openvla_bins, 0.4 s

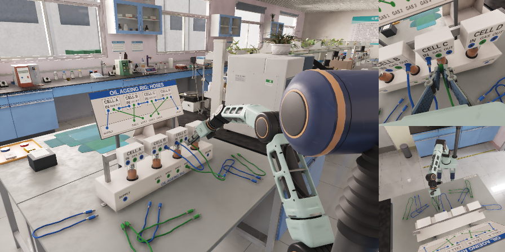R 6 80 1241, -53 47 71, 70 -23 68, 12. Base. Camera 727, 2 -94 -34

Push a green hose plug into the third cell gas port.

110 123 143 128 128 129 0 128 128 128
